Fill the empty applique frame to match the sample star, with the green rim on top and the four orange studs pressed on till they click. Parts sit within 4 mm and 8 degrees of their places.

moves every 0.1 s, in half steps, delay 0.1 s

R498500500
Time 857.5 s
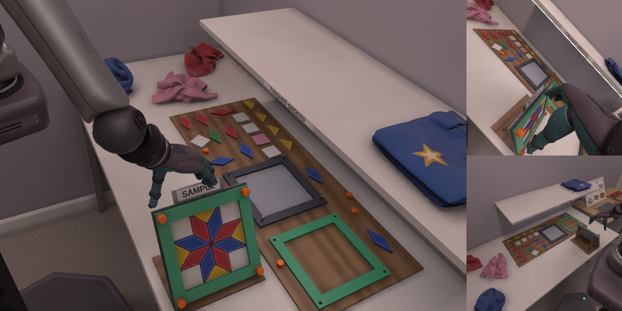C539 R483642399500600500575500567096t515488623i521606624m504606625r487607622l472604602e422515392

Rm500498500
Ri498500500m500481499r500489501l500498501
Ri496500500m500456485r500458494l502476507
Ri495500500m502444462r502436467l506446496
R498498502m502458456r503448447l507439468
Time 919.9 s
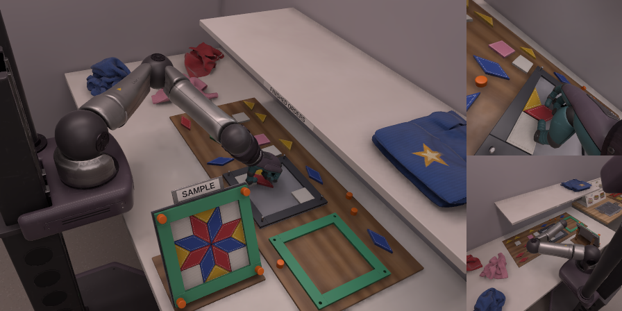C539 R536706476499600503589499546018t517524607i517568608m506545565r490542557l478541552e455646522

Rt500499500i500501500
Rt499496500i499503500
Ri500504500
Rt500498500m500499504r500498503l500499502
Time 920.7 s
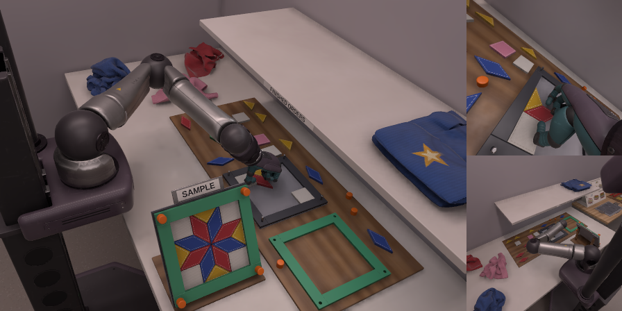C539 R536705476499600503589499546023t517521607i517573608m506544571r490540562l478539556e455646523

R494458513500494500500r500500502l501500502
R488456538500486500500r500500502e468482513
R480464566498478498500l500500502e450492516
R473478596498470498500l500500501e434500519
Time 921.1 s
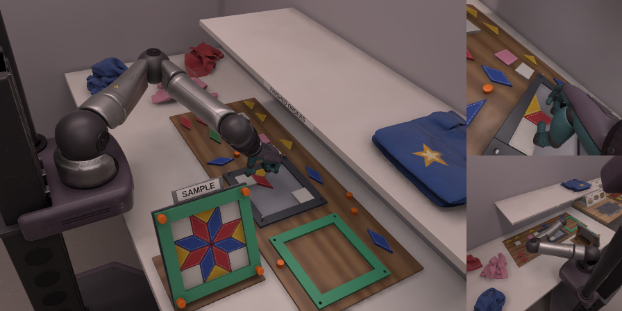C539 R534699481499600503586499552023t517520606i517573608m506544574r490540566l479539559e451642524

R468488613498464498500l500500501e428496518
R465502621498460498500e426500516
R467510619498460498500e433510513
R470522600498466498500
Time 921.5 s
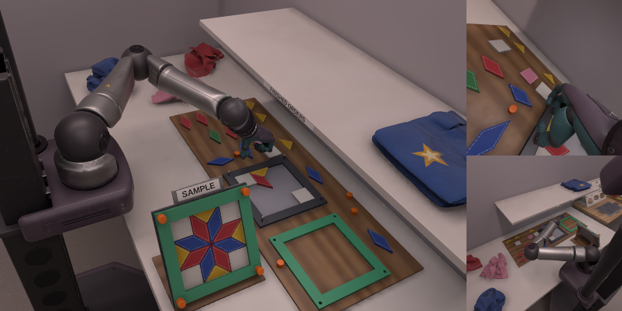C539 R530698499500600501574500567023t517520606i517573608m506544574r490540566l478539560e441642526

R476528577500474500500
R485528545
R493518521500492500500
R497508507
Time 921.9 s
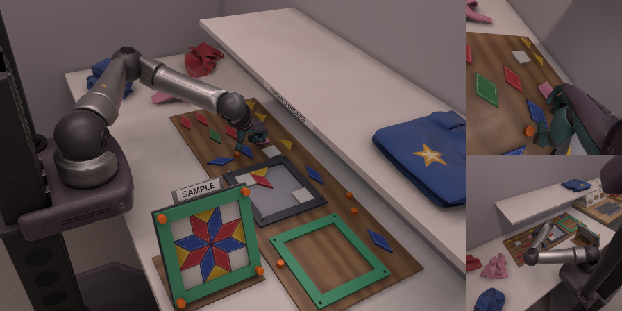C539 R526702512500600500564500577023t517520606i517573608m506544574r490540566l478539560e434644528

hold
hold
hold
R499502496
R499506496
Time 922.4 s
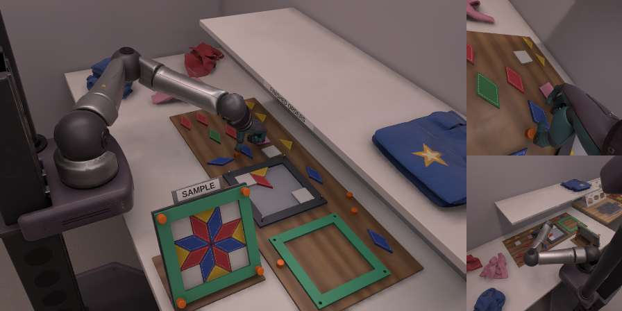C539 R526703512500600500563500578023t517520606i517573608m506544574r490540566l478539560e433645528

R500516498502502500500
R500524498
R500524498e500516500
R500516498e498520500
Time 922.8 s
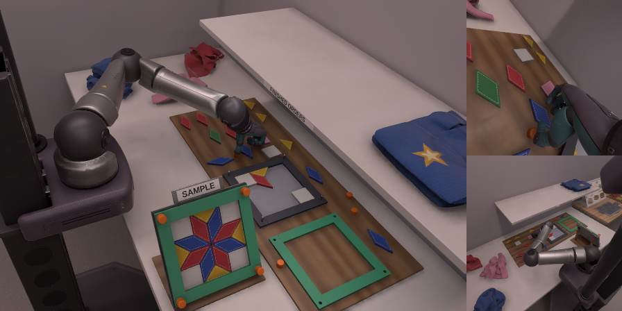C539 R526706512500600500564500577023t517520606i517573608m506544574r490540566l478539560e433646528

R497510496e496516501
Rt501504501i501495500e496510501
hold
Rt501504501i501495500
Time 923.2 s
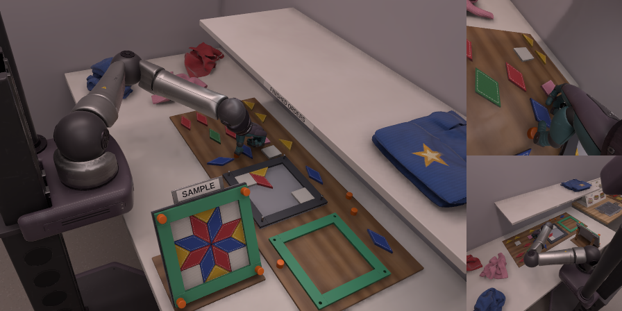C539 R526706512500600500564500577020t516522605i517570608m506544574r490540566l478539560e433647528

Ri500495500
Ri500495500
Rt501503501i500495500
Rt501503501i501495500
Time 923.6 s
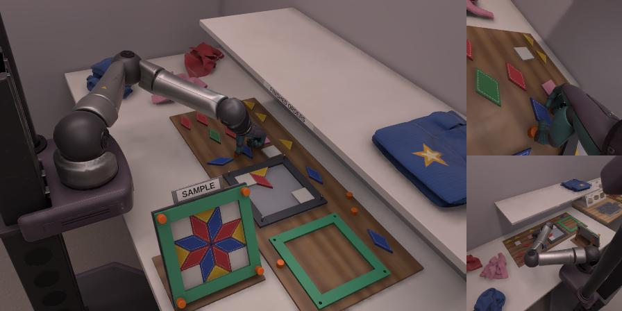C539 R526706512500600500564500577015t516524605i517565608m506544574r490540566l478539560e433647528

Rt501504501i501495500
Rt501504501i501495500
Rt501504501i500495500
Rt501504500i500495500
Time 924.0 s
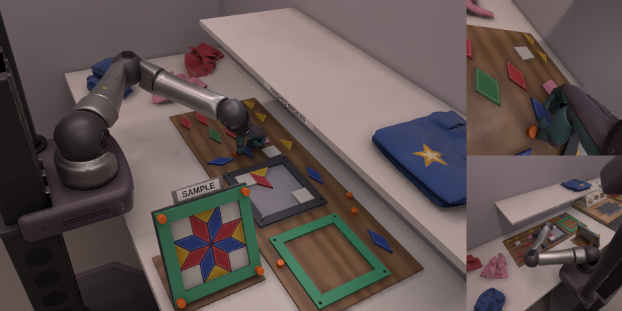C539 R526707512500600500564500577008t517528606i519559607m506544574r490540566l478539560e434648528

R498502498t500504500i500496501
Rt500504500i500496501
Rt500504500i500496500
Rt500504500i500496500
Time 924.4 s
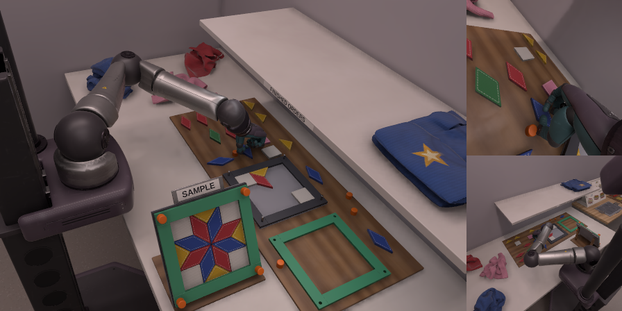C539 R526707512500600501564499577001t517533606i519554608m506544574r490540566l478539560e433648528

Rt500504500
Rt500504500
Rt500503500
Rt500504500
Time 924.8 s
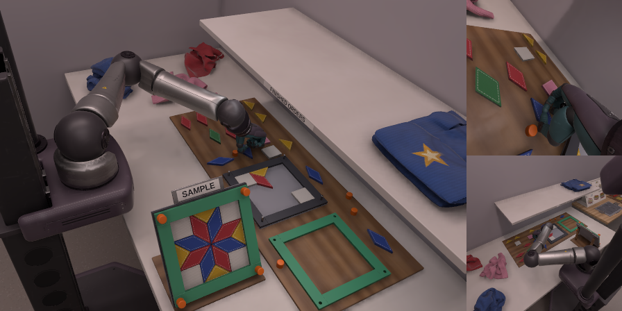C539 R526707512500600501564499577000t517538606i519551607m506544574r490540566l478539560e433648528

Rt500504500
Rt500504500
Rt501502499i501498500l500500499
Rt501503497i501496498m500500497r500500497l501500497
R500496498
R498486498t501503498m500500497r500500497
R499464496500502500500m500500497r500500497l501500498
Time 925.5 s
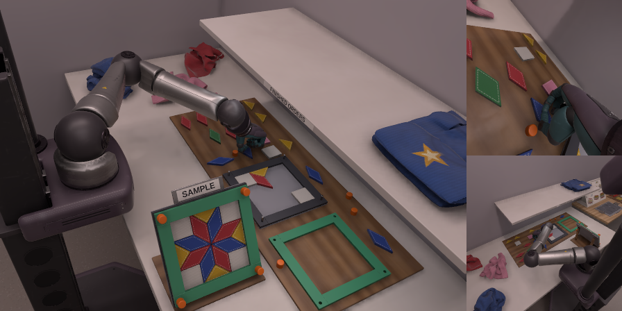C539 R526707512500600500564500577000t517540606i520551607m506544571r490540563l479539557e433648528

R499446492500506500500m500500497r500500497l500500498
R501446484500518500500m500500497r500500497l500500498
R504456475500528500500m500500497r500500497l500501498e486482500
R505474467500538500500m500500497r500501498e478492502
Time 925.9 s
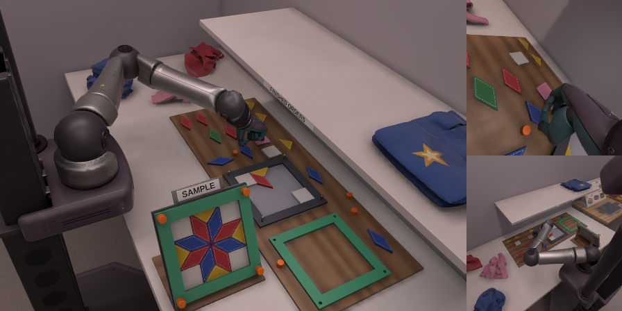C539 R526699510500600500570500571000t517540606i520550607m506544567r490540560l479539554e432642528

R506488461500544500500m500500497r500501498l500501498e476498502
R505496459500548500500t500502499i500498499m500500499r500502499l500501499e474504502
R505498459500550500500m500500501r499501500l500500501e478506500
R505498459500550500500t500501499i500499499m500500502r499500501e480506499
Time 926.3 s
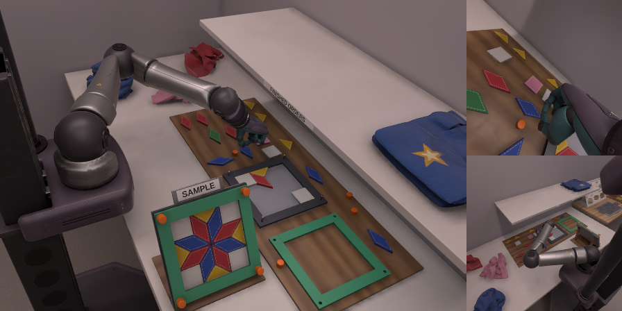C539 R527697504500600501587500550000t517539606i519551607m506544565r490542558l479541553e428642528

R505500459500550500500m500500502r500500502e482504503
R507496458502550500500
R505498459502548500500m500500501r500500501
R506500461500548500500
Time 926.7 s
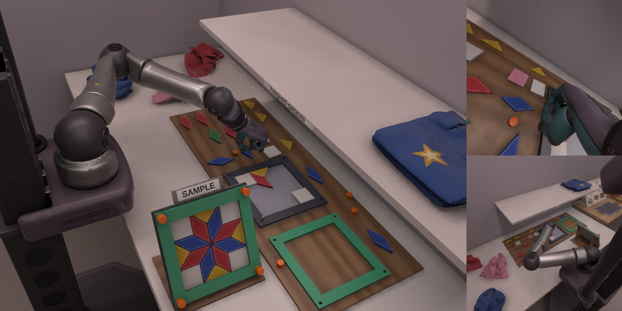C539 R529697497500600502597500522000t517539606i519551607m506544567r490542560l478540554e425642528

R505500459500548500500e488508500
R505500459500550500500
R505498457500550500500
R505498459500550500500
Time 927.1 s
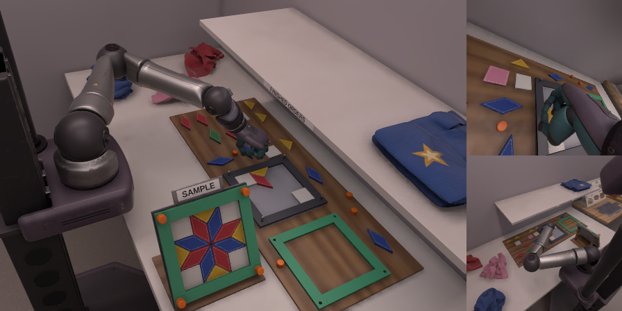C539 R529697491500600502600500493000t517539606i519551607m506544567r490541560l478540554e423643528

R507498458500548500500e502516502
R507498458500548498500
R505500459500550498500l501500501
R505500459500550500500i500498500
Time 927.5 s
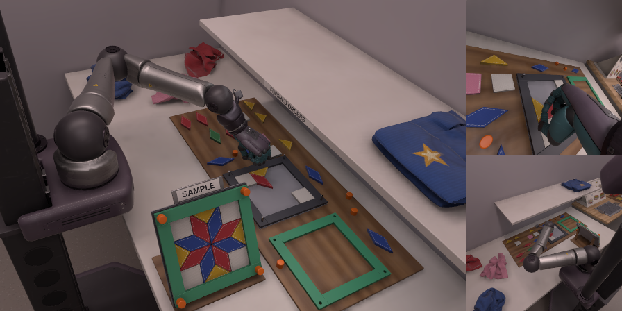C539 R531697484501600502594500465000t517539606i519551607m506544567r490541560l479540554e424645528

R505498459500550500500e518522499
R507498458500550500500e524530498
R505500459500550500500e526530498
R505498459502550500500e530528497
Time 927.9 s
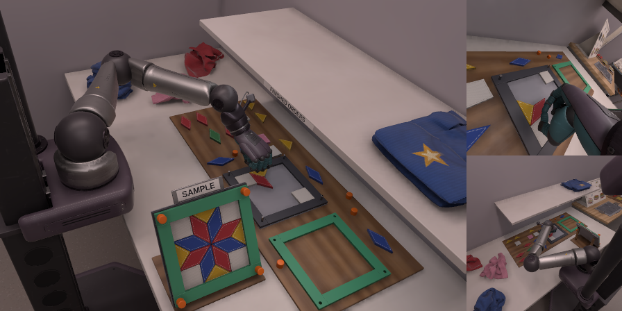C539 R532697477502600501579500439000t517539606i519551608m506544567r490541561l479540555e427649528

R505500457502548500500
R505504459500548498500
R506510461500546498500
R504522465500540500500
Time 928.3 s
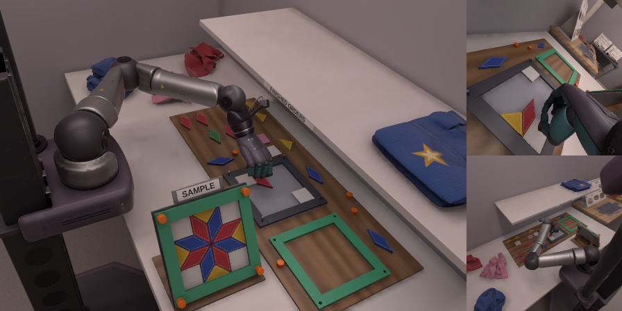C539 R533698471502600501562500421000t517539606i519551608m506544567r490541561l479540555e432652528

R503530471500532500500t501503499
R501528482500520500500
R500520490500512500500e508522497
R499510496t500502499
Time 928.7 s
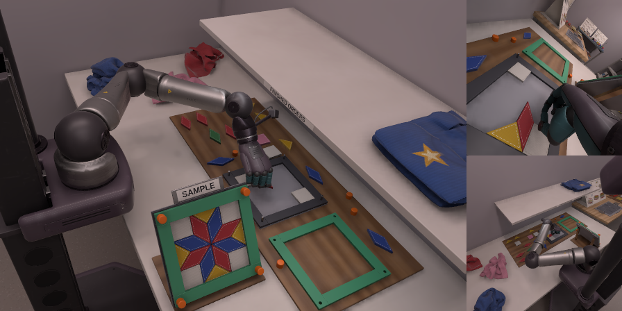C539 R533702467503600501546499411000t517539606i519551608m506544567r490541561l479540555e436656527

hold
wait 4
Rt501501499
R500500498i501499499
hold
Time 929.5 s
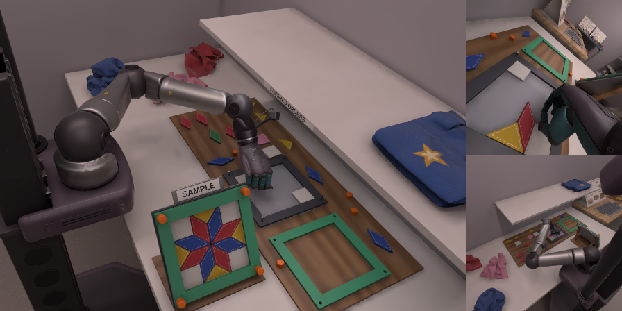C539 R533703467503600501545500411000t517539606i519551608m506544567r490541561l479540555e437658526

hold
Rt500502499i500499499
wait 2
R500496498
R498490498
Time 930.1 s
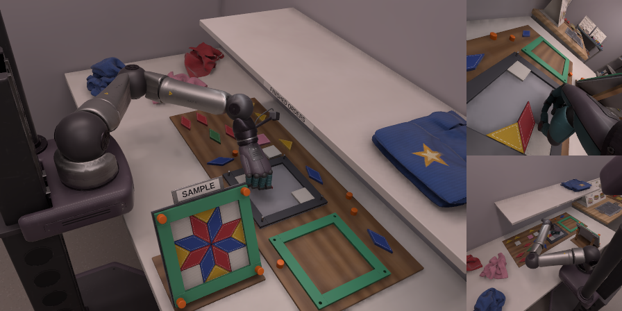C539 R534703467503600501545500411000t517539606i520551607m506544568r490541561l479540555e437658526

R496480501t500497501i499505501m500500502r500500501l500500501
R491472508500498500500t499489502i498515502m500500505r500499503l500500502
R477470522500494500500t499482501i497518500m500500503r500498504
R460474539500490500500t500487499i498517499m500500502l500500502e446492505
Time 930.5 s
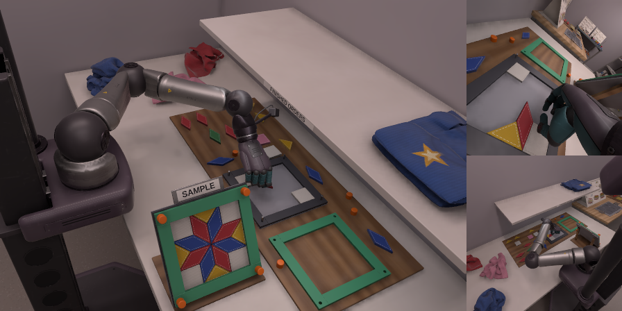C539 R533700468503600501546500411004t517533607i518560608m506544571r490541562l479540556e436656527

R443482558500486502500t500490500m500500503r500500502l500500502e418500505
R431492572500482502500t500496500i499505500r500501502e403508500
R424498579498482502500
R422502582498482502500l500499501
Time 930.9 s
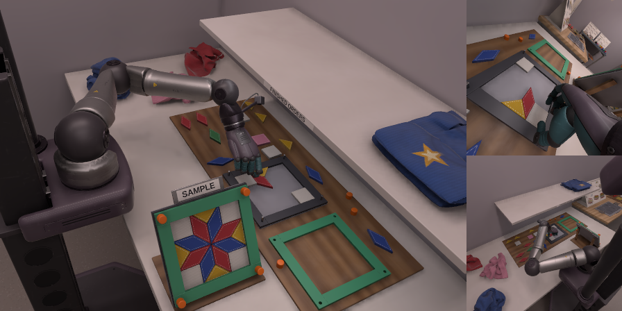C539 R521697480502600501555500416023t517520607i516573607m506544574r490540566l478540559e419656527

R422508580498482502500e392508483
R427516575500482502500e403510479
R439524561500484502500e421516478
R455526546500488502500l501500500e442516481
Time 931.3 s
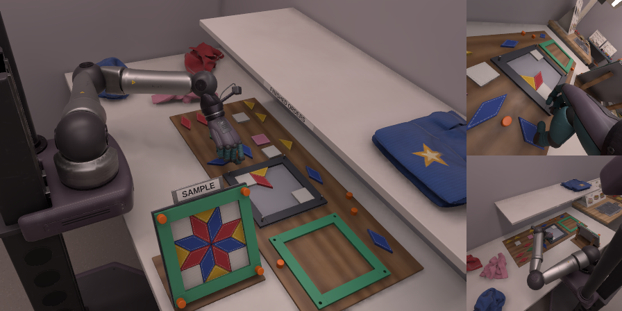C539 R509700493501600500563500422023t517520607i516574608m506544574r490540566l478539559e402658524

R472522527
R486516512
hold
hold
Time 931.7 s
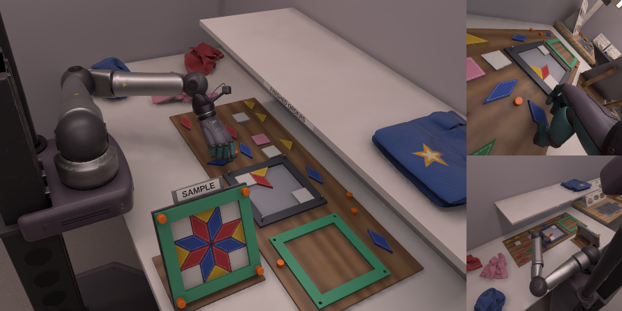C539 R505703497500600500565500424023t517520607i516574608m506544574r490540566l479539559e397660523

hold
R500502498
R501506496
R501516496
R501524496
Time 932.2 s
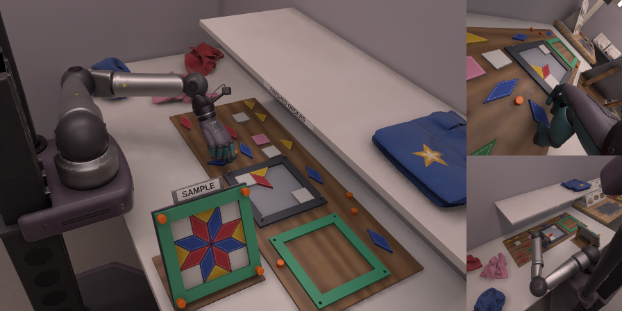C539 R506704497500600500565500424023t517520607i516574608m506544574r490540566l479539559e397660523

R500524498
R500518498
hold
hold
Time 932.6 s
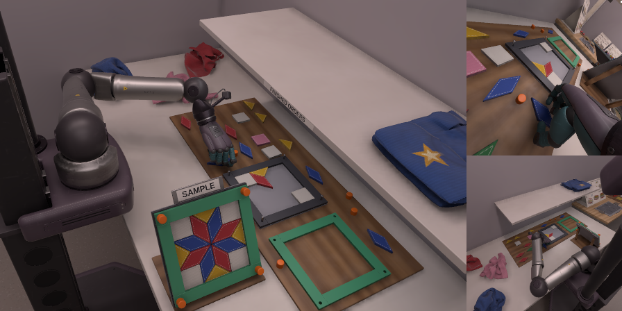C539 R506708497500600500565500424023t517520607i516574608m506544574r490540566l479539559e397661522

hold
Rt501505500i501495500
hold
Ri500495500
Ri500495500
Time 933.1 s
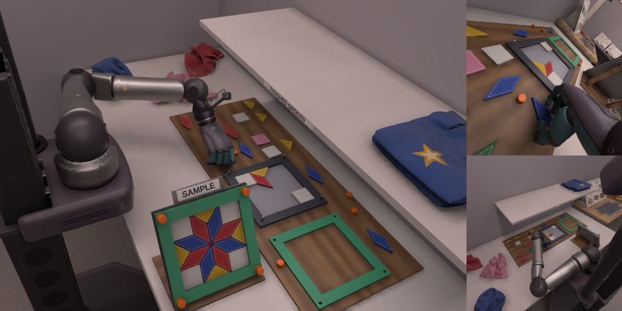C539 R506708497500600500565500424018t517524607i517569608m506544574r490540566l479539559e397661522

Rt499499499i500499499
R498500498t500502498i501497498m500500497r500500497l500500498
hold
R500492498t500504499i500496499m500500497r500500497l501500497
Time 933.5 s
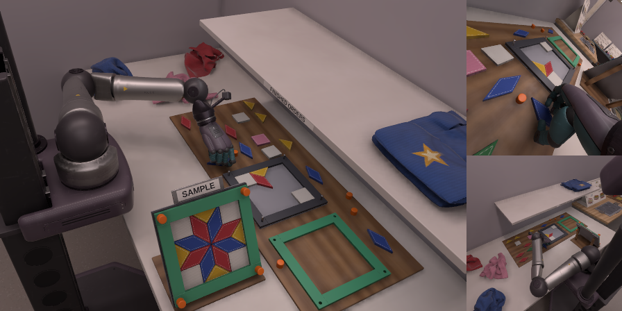C539 R506708497500600500565500424018t517523606i517569607m506544573r490540565l479539558e397661522

R501482496m500500497r500500497e504496501
R505464493m500500497r500500497l501500498e509488505
R512448484500504500500m500500497r500500497l500500498e518480509
R531446465500508500500e543474517
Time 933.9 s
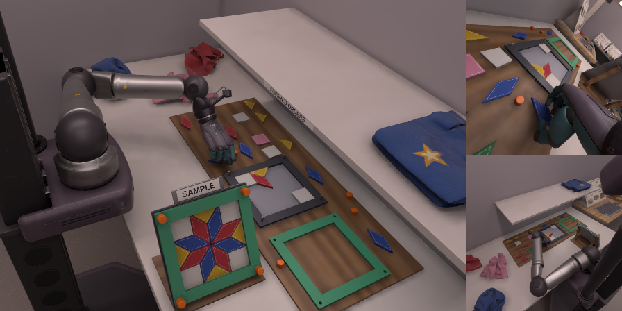C539 R506703496500600500565500424017t517524607i517569608m506544569r490540561l479539555e398659523

R553456441502514500500m500500497r500501497l500501498e569478523
R574474419502518498500e599480524
R586488405502520498500e619486521
R591500400502522498500m500501498r500501499l500501499e628494513
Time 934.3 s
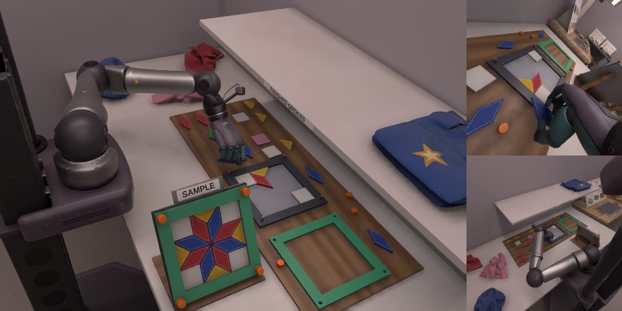C539 R515697486501600501558500419017t517524607i517569608m506544566r490541559l479540553e408656526

R589510400502520498500e630504503
R577522412501518496500
R559530429501514496500
R535528456
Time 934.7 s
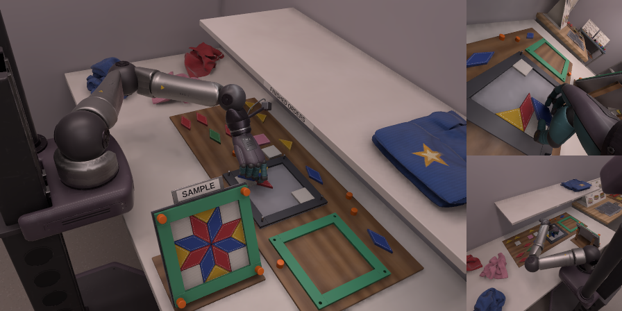C539 R531701469502600501548500412018t517524607i517569608m506545564r490542558l479541552e433656527

R518520477500506498500
hold
hold
R500500498500500500500
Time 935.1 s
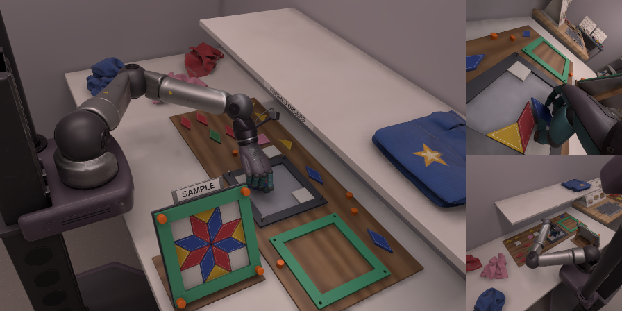C539 R534703467503600501546500411018t517524607i517569608m506545564r490542558l479541552e437657526

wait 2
R500500498
hold
R500502498
R502504498502502500500
R500508498
R500510498
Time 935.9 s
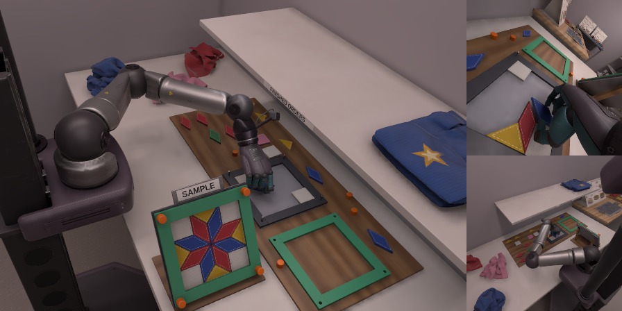C539 R534704467503600502545500411018t517524607i517569608m506545564r490542558l479541552e437657526

R496510501500498500500
R496508503
R496504503
R496502501t500502499i501497499
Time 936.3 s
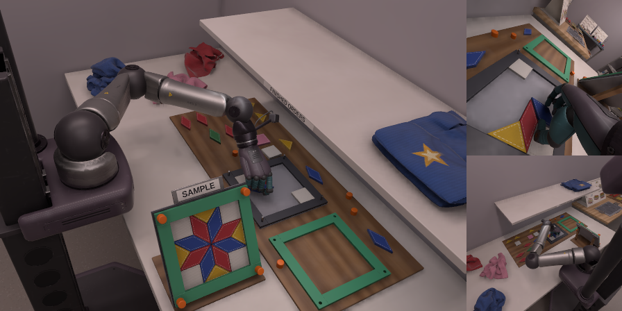C539 R533706467503600502546500411018t517524607i517569608m506545564r490542558l479541552e436658526

Rt500501500i500499500
Rt500499500i500501500
Rt499497500i499503500
Rt500497500
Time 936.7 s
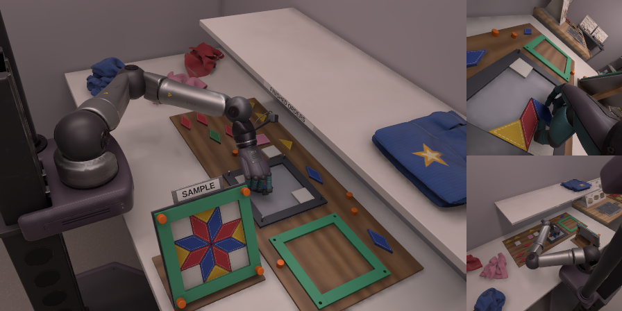C539 R533706468503600502546500411019t517523607i517569608m506545564r490542558l479541552e436658526

Rt500498500i500503500m500499504r500499502l500499502
R500498498m500499507r500499504l500500503
R500494498m500499507l500500503
R500486500500498500500m500500506l500500503e502498500
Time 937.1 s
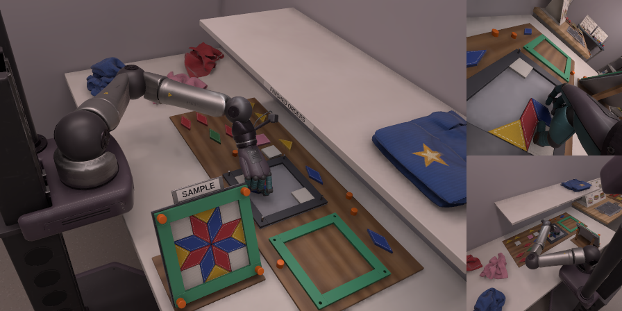C539 R533706468503600502546500411022t517521607i517573608m506543570r490541561l478541555e436658526

R499470504500496500500r500500502e496490503
R498456512500494500500t499499500e494482503
R498456535500486500500r500500502l500500502e481476505
R500464559500476502500i500501500r500500502e470482505
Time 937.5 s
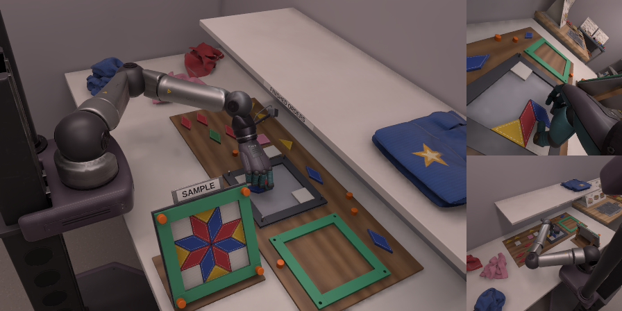C539 R533701469503600502548500412023t517520607i517573608m506544574r490541563l478541557e435657527

R500480585500464502500
R500490601500458500500r500500502l501499501
R498496612500454500500e448492502
R498498614500454500500e450492502
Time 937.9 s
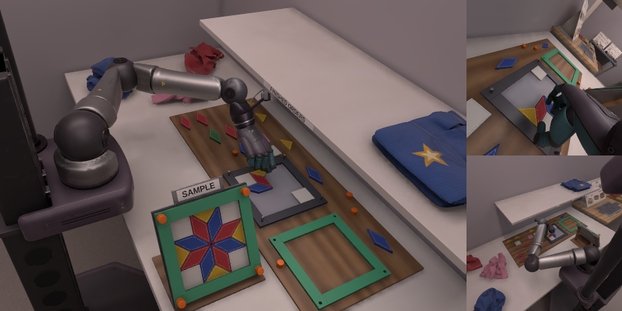C539 R533697484502600502565500424024t516520607i517574608m506544574r490541565l479540559e429653528

R498498614500452500500e460490501
R498500614500452500500e464490500
R498498614500452500500e467490499
R498500614500454500500e471492499
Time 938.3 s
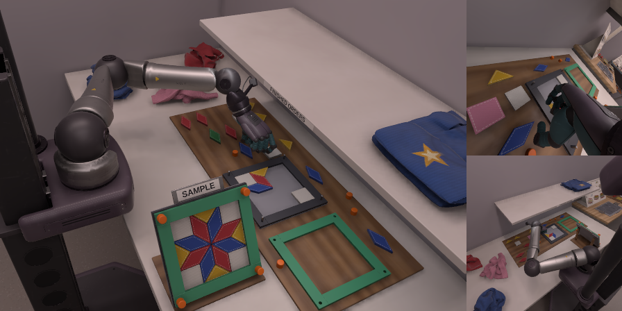C539 R533697504501600501584500445024t516520607i517574608m506544574r491541566l479540559e421652528

R498498614500454500500e480488499
R498500612500454500500e488484500
R498500612500454500500e490488500
R498498614500452500500e498488500
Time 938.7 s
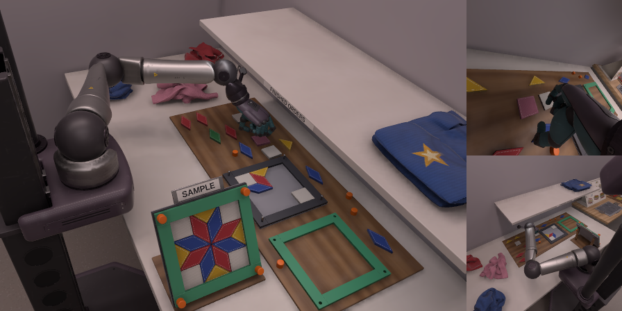C539 R533697526500600501596500473024t516520607i517574608m506544574r491541566l479540559e417649528

R498498614500452500500e504484501
R498498614502452500500
R498496614502454500500e512484502
R498496614502454500500e519488503
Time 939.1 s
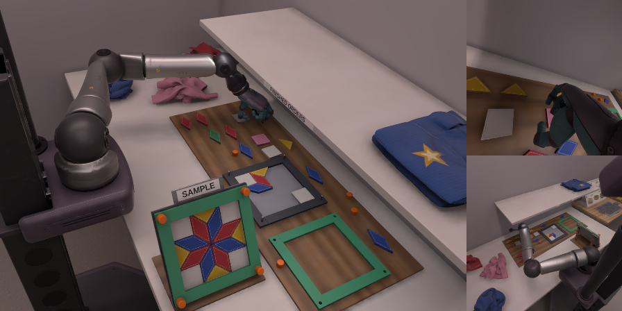C539 R533698544499600500600501498024t516520607i517574608m506544574r491541566l479540559e418647528

R498498614500454500500e525492502
R500500611500454500500e531492501
R498504610500454500500e535492500
R499510606502456500500e538498500
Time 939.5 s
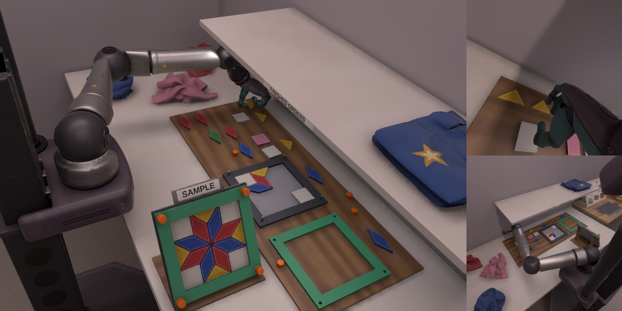C539 R533698566499600499596501528024t516520607i517574608m506544574r491541566l479540559e423645528

R498520589502462500500
R499528569502470500500
R499526541
R499518520502492500500
